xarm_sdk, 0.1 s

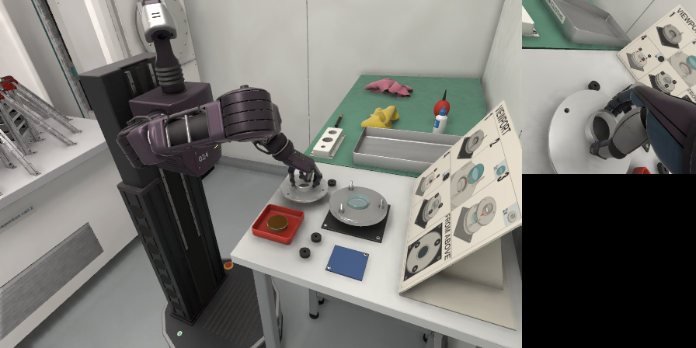R 369 98 906, 1 0 -100, 94 34 1, 46, tips 13 9 105, 20 68 105, 5 68 105, -8 34 48, -18 34 43. Base. Camera 647 -600 1432, -43 72 -54, 88 46 -10
arm.set_servo_cartesian([369.0, 98.2, 905.9, 179.7, 0.0, 109.9])
arm.set_gripper_position(485)
arm.move_thumb(12.7, 9.2, 104.8)
arm.move_index(20.0, 67.8, 105.5)
arm.move_middle(5.4, 67.7, 105.4)
arm.move_ring(-8.3, 34.2, 48.0)
arm.move_little(-18.3, 34.2, 43.4)
base.move(0.0, 0.0, 0.0)

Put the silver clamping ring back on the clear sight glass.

arm.set_servo_cartesian([379.5, 95.4, 953.6, 179.7, 0.0, 109.9])
arm.set_gripper_position(329)
arm.move_thumb(14.7, 39.4, 97.8)
arm.move_index(18.2, 51.8, 102.7)
arm.move_middle(5.2, 51.4, 101.2)
arm.move_ring(-8.4, 34.3, 47.7)
arm.move_little(-18.0, 34.2, 43.3)
base.move(-0.1, 0.1, 0.0)
